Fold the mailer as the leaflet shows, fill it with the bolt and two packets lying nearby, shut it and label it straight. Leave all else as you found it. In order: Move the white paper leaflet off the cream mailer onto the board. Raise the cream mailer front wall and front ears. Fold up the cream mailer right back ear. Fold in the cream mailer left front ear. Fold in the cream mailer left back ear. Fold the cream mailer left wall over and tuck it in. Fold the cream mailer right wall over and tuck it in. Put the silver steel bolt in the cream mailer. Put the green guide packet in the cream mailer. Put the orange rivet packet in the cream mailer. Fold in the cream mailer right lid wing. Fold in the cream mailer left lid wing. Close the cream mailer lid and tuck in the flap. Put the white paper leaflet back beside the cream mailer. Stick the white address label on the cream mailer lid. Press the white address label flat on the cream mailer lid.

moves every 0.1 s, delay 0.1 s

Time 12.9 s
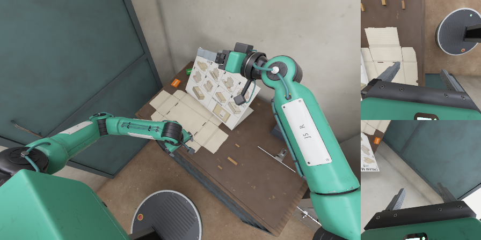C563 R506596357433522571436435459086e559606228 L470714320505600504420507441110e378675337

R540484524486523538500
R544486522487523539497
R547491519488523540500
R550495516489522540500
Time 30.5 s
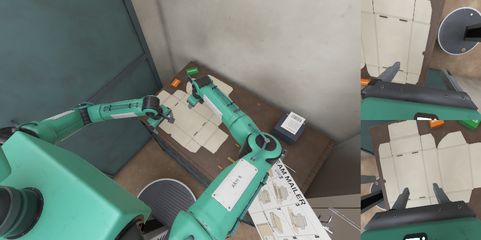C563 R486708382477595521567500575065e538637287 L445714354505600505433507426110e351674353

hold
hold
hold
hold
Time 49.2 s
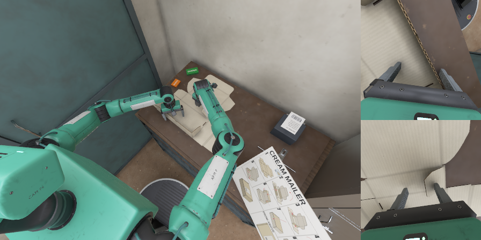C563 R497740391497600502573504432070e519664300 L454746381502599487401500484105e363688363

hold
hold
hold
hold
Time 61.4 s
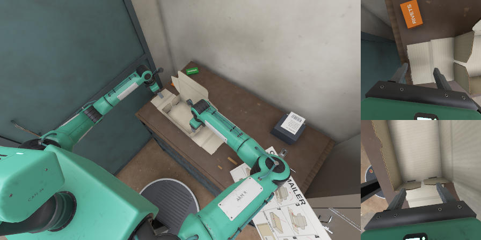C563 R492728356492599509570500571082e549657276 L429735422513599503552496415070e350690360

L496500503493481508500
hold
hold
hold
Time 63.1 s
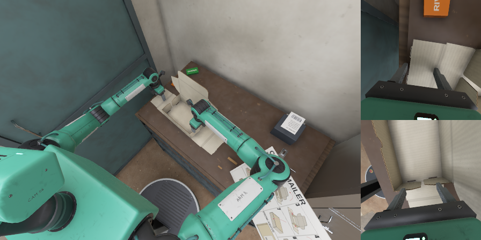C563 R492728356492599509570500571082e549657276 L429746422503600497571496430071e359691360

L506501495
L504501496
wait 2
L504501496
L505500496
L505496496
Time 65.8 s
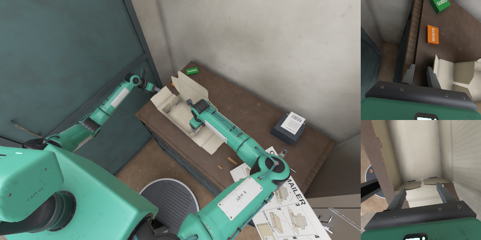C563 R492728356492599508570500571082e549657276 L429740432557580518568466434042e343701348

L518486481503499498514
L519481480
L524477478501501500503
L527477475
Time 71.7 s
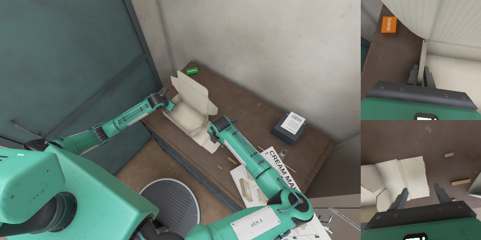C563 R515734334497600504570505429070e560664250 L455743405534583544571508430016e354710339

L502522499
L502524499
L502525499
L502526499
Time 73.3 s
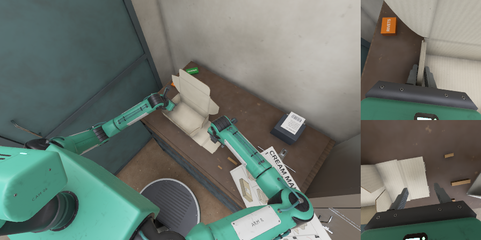C563 R515734334496600504570505429070e560664250 L455742405534583544570509429019e354710339

L500501499
L500503498
L501504498502500499491
L501509498
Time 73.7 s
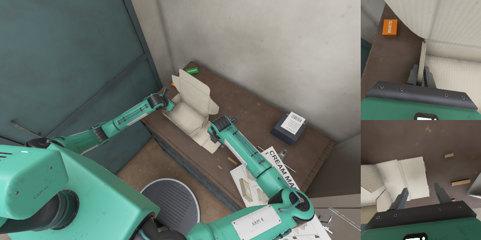C563 R515734334496600504571505429070e560664250 L455742405535582545571509430014e353710339

L500514498
L500519499
L499524499502500500506
L498528500
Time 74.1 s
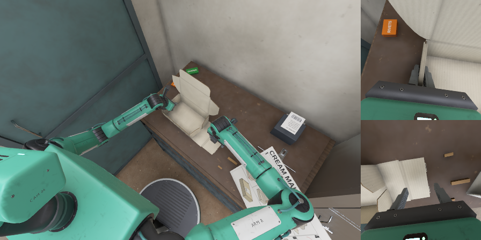C563 R515734333497600504571505429070e560663250 L455742405536582545571507430012e353710338

L497530500
L498529501
hold
hold
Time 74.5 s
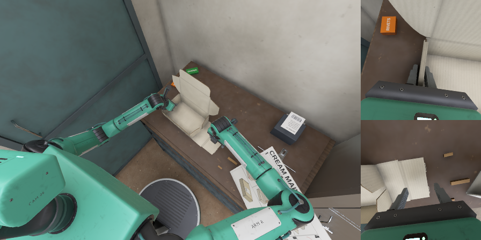C563 R515734333496600504571505429070e560664250 L455743405534584543570508429018e354709339

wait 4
L500527502
hold
L500527502505499496500
hold
hold
L499520503
L498512503505499496497
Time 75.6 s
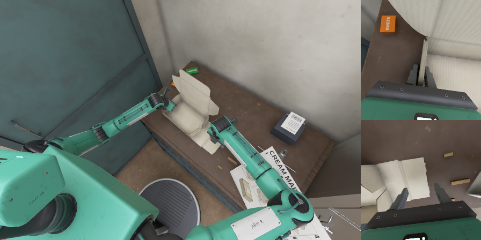C563 R515734333496600504571505429070e560664250 L455743405533584543570508429018e355709339

L498504504
L497499503
L498500502
L499502500
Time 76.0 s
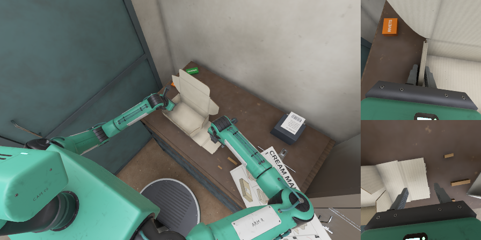C563 R515734334496600504570505429070e560664250 L454742406534582545571509430019e353710339

L500503498
L500504498501500499494
L500509498
L500514498
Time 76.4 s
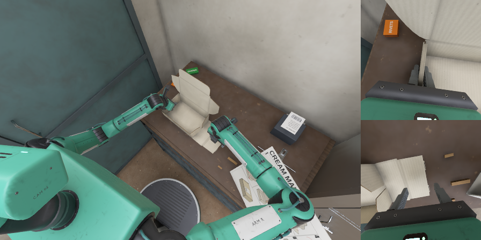C563 R515734334496600504571505429070e560663250 L455742406535582546571508430013e353710338

L499519499
L498524499501501500505
L497528500
L497530501
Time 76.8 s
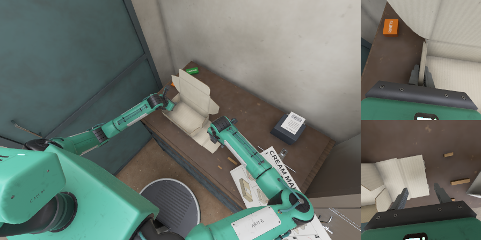C563 R515734333497600504571505429070e560663250 L455742406535582545571508430018e354710338

L498530501
L498529502
hold
hold
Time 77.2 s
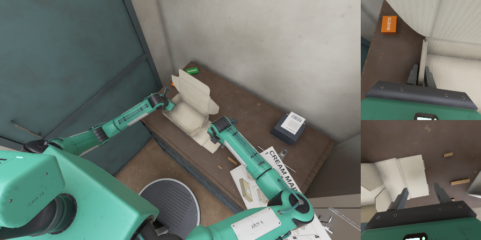C563 R515734333496600504571505429070e560664250 L454743405533584543571508430018e355710339

hold
hold
R502516508500498500500 L499520502505500496497
R503531513500496500500 L499514502
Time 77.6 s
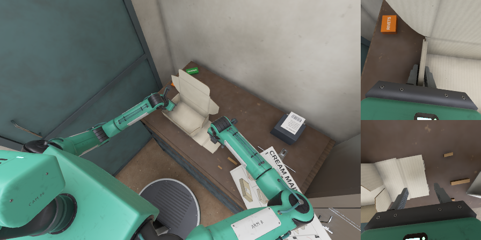C563 R515734333496600504571505429070e560664250 L454743405533584543571508430018e355710339

R501528510 L500512502
R499517504500499500500
R498508500 L499513502
R499502500
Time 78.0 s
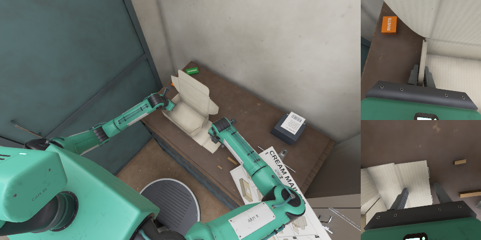C563 R516745337496600504573506432070e557669252 L454743405533583544571509430015e354710339

hold
hold
hold
R499501501
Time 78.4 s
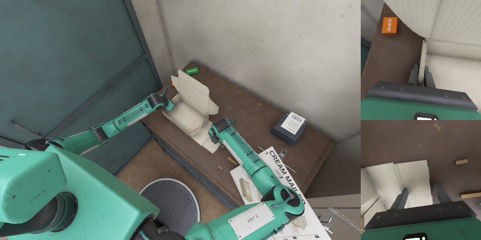C563 R516745337496600504573505432070e556669253 L454743406534583544571509430015e354710339

hold
R496501504
R494501506
R492501507
R492501507
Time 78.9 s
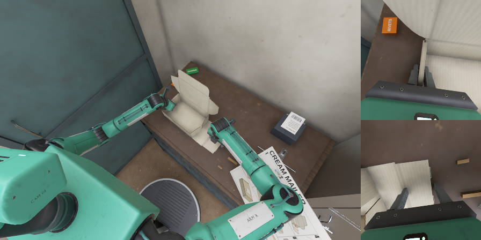C563 R515745338496600504573505432071e556669254 L454743405534583544571509430015e354710339

R494501505
hold
hold
R494501505
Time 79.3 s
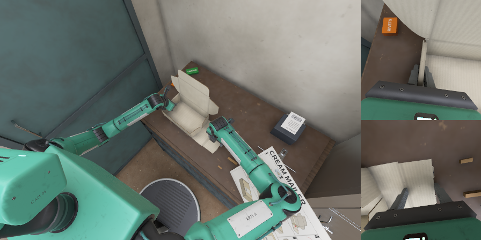C563 R514745339496600503573505432071e555669255 L454743405534583545571509430015e354710339

R492500507
R492496507
R492491507
R490482508
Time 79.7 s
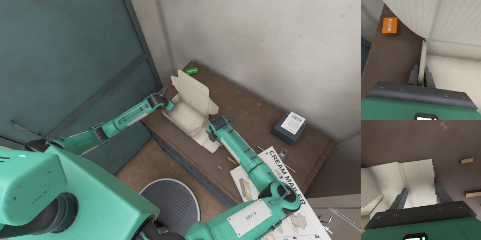C563 R514745339497600503573504432073e555669256 L454743406534583544571509430015e354710339

R487476510e501490509
R483475514502500502506
R478478518
R474483521
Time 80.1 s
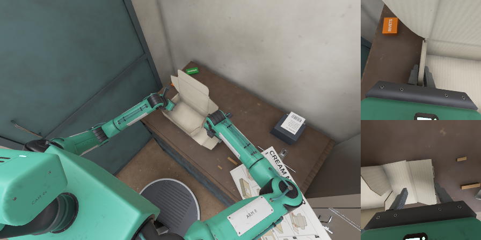C563 R511735342498600502573502431074e555665259 L454743406534583544571509430015e353710339

R476488520503499503490
R492487507507499503500
R512485491511500503481
R529488483512501501500
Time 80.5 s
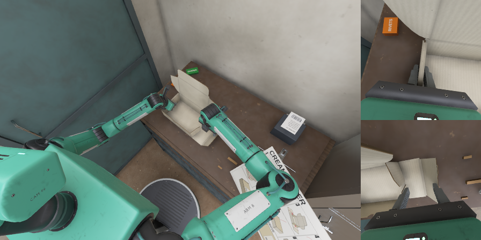C563 R506727346497600507573507432054e554663264 L454743406534583544571508430015e354710339

R537497481512501499488e522492454
R538504482511501498500e518493455
R536507484510501497486e514495457
R529517488512502496500
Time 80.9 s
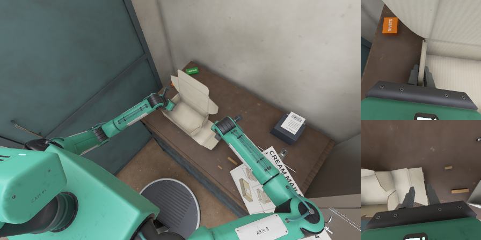C563 R522726338500597524572517433024e563660244 L454743406534583544571509430015e354710339

R520528491514503496490
R510536495514503496500
R500537500514503497507
R490523508513503497500
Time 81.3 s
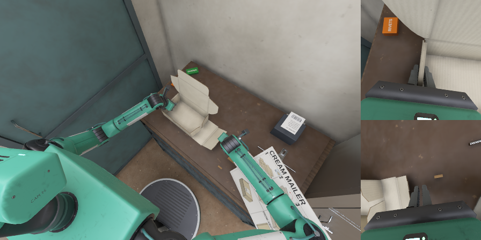C563 R530739334507590543571526434010e564664229 L454743406534583544571509430015e354710339

R483507514512503497518
R481495516511503497500
R480489515509503497522e492513509
R479486515506502497500e494509514
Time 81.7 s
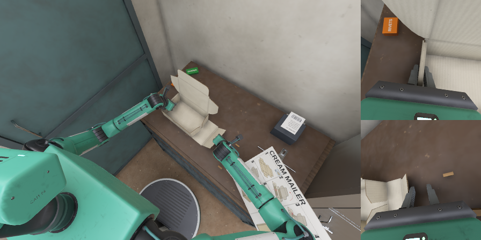C563 R525740339514580558569534436042e560673227 L454743406534583544571509430015e354710339

R482481516503502496514e495505517
R483473516
R479472519500500499503
R474477524
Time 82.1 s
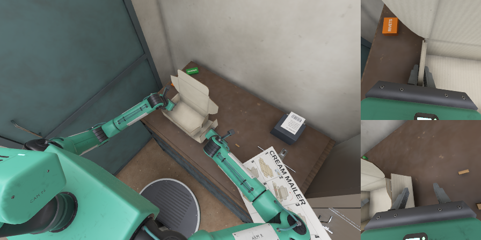C563 R517731345518577561569535436070e558675234 L454743406534583544571509430015e354710339

R470483527500500500500e488504536
R469491527
R470499527500500500494
R474507523499500499500
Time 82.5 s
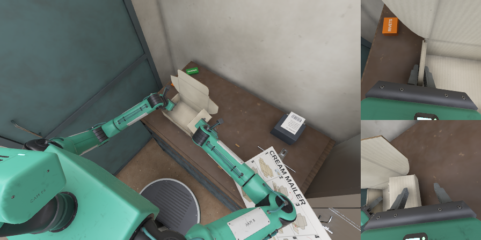C563 R504725357518577561569535436070e553677248 L454743406534583544571509430015e354710339

R480511518498500498500
R488509510
hold
hold
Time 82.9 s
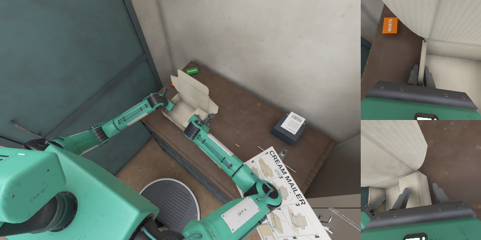C563 R497727364520577561569533435064e546681258 L454743406534583544571509430015e354710339

hold
hold
hold
R493508504497505500493e491503511
R488514507495509499478e481507522
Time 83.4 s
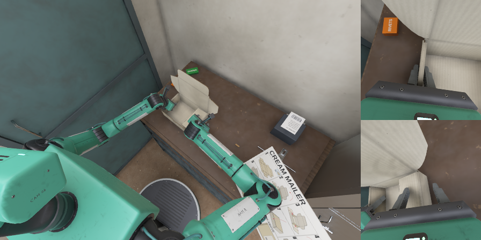C563 R497728364520577560568533435064e546682258 L454743406534583544571509430015e354710339

R491516506491503492500e483502524
R500516502488495486488e488495523
R505515498487494484500e491493520
R505516497488495486489e490495518
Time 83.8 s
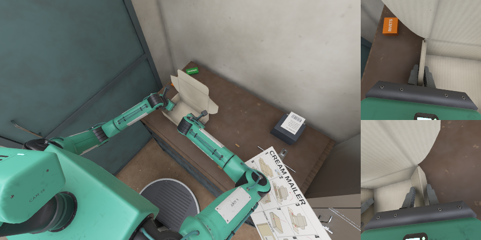C563 R495734366532581549570514430030e540682268 L454743406534583544571509430015e354710339

R508513495489497489500
R509514493491499491496
R508514494
R506512495497501498500
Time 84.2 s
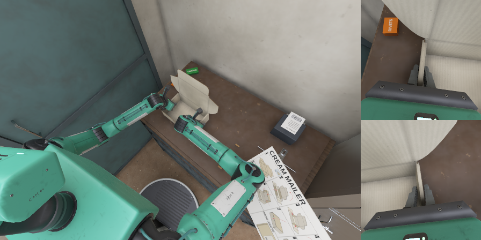C563 R497738364543581539574493433019e536680275 L454743406534583544571509430015e354710339

hold
hold
R504504498
hold
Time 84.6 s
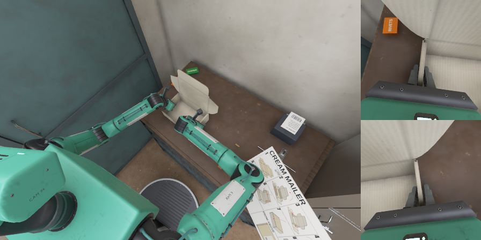C563 R497740364544582538573492432019e535681275 L454743406534583544571509430015e354710339

hold
R504506498499500500497
R504510498500500500493
R504513499
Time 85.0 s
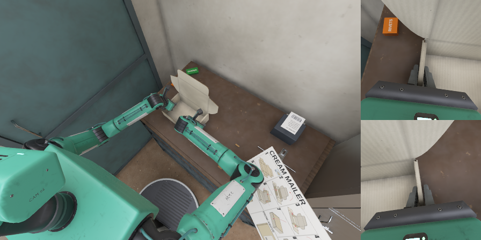C563 R497740364543582538573492432014e535681275 L454743406534583544571509430015e354710339

R504516498
R506521497
R507525496
R507524496500500498510
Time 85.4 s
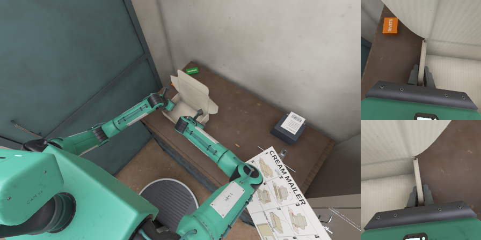C563 R497742363542583537573493432015e535682274 L454743406534583544571509430015e354709339

hold
R508522497502500496495
R508521498
hold
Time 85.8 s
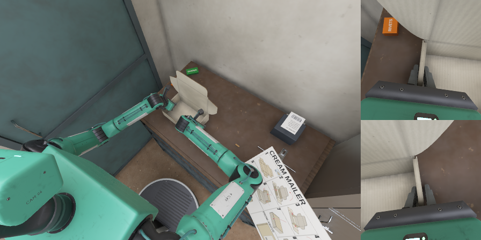C563 R496743363541585535573493432015e535682274 L454743406534583544571509430015e354710339

hold
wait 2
R505499500503500496511e504497500 L500496499502500498511
R502477501503500498514e508489502 L500477499500499499513
R502457503503500502500e512483501 L502459500497499498500
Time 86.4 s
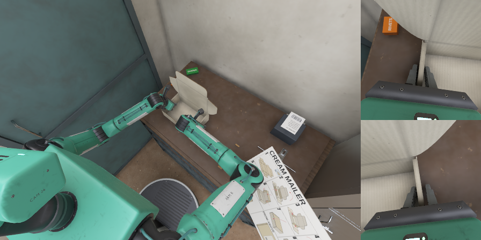C563 R497742363540585533573492432026e535682275 L454742405533584543571508430021e354710339

R502448497500500507511e516480498 L499452497494499499515
R509455486496500510500e521482489 L493455499493501501500
R518466476493500512515e525484480 L488461504493503501530
R525480468491500511500e528487472 L478470511496505500500
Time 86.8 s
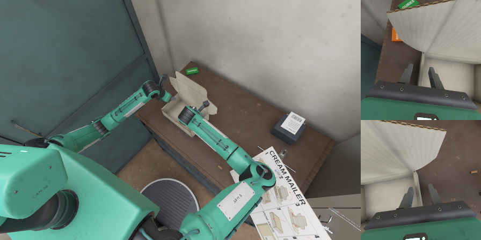C563 R500721360530590531574499432050e543674273 L452722406533588535571502429053e356705346

R529490461489500510515 L472479514499507500500
R530493457489500510500 L480488509500505500500
R527493459490499509500
R517496473493499505500
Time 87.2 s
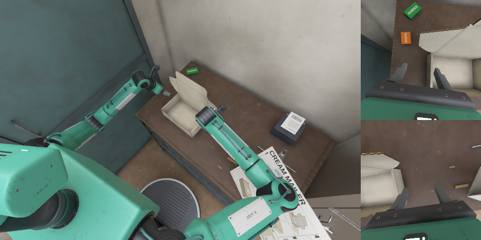C563 R512716343515597517574501433071e554669258 L444714411535588530565500424073e349700351

R506499491497500502500
R500501499
hold
hold
